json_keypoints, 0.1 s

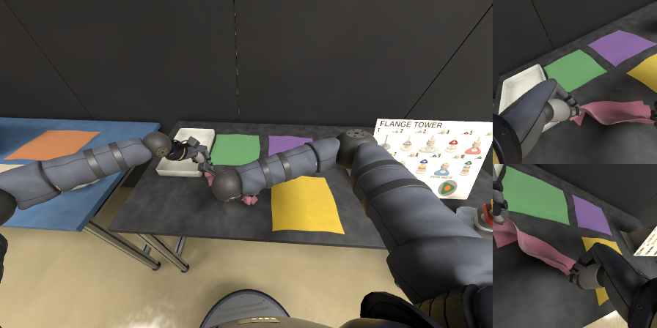R 458 -45 71, 3 8 -100, 72 -69 -3, 0, tips 15 39 125, 17 52 126, 6 45 63, -10 43 56, -22 41 51. L 580 69 107, -16 -34 -93, -93 35 3, 0, tips 15 -43 126, 16 -56 127, 6 -45 63, -11 -43 55, -22 -42 51. Base. Head -8 46. Camera 130 -11 578, 69 -10 -72, -14 -99 0
{"right": {"points": [454.2, -54.9, 190.2, 451.1, -38.4, 71.0, 465.5, -52.2, 70.4], "thumb": [14.6, 39.0, 125.1], "index": [17.3, 51.9, 125.8], "middle": [6.5, 44.7, 62.7], "ring": [-10.0, 42.9, 55.9], "little": [-21.8, 41.5, 50.8]}, "left": {"points": [599.0, 109.8, 217.9, 570.4, 73.0, 106.9, 589.1, 65.9, 106.2], "thumb": [15.0, -42.8, 125.5], "index": [15.8, -56.1, 126.8], "middle": [6.2, -45.3, 62.6], "ring": [-10.5, -42.8, 55.3], "little": [-22.0, -42.2, 50.6]}, "base": [0.0, 0.0, 0.000], "head": [-0.141, 0.802]}

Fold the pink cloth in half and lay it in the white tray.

{"right": {"points": [468.2, -63.8, 201.8, 461.3, -51.1, 82.2, 476.8, -63.7, 81.7], "thumb": [17.2, 61.2, 116.1], "index": [20.3, 30.2, 116.1], "middle": [6.5, 44.7, 63.1], "ring": [-10.0, 42.5, 55.9], "little": [-21.3, 41.2, 51.0]}, "left": {"points": [599.1, 109.6, 217.9, 570.4, 72.8, 106.9, 589.1, 65.8, 106.2], "thumb": [17.1, -66.2, 116.4], "index": [20.9, -30.1, 115.8], "middle": [6.2, -45.3, 62.7], "ring": [-10.7, -42.8, 55.3], "little": [-22.2, -42.1, 51.1]}}
